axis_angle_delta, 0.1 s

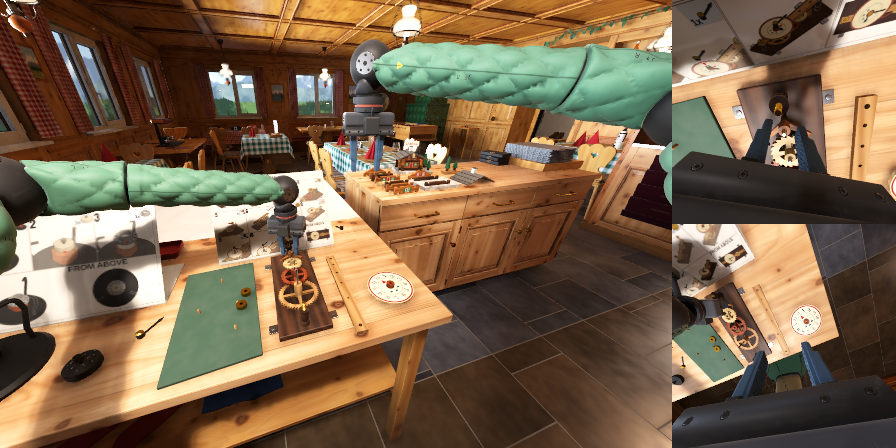R 726 -144 362, 0 0 -100, 0 -100 0, 48. L 812 75 67, 0 0 -100, -21 -98 0, 32. Base. Camera 155 -10 496, 89 -9 -46, -10 -99 0

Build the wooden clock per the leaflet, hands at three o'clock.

right position: -0.3 0.5 -3.1; rotation: 0.03 0.05 1.00 1.1
left position: -0.3 0.5 2.9; rotation: -0.44 0.11 0.89 0.6
base: 0.0 0.0 0.0
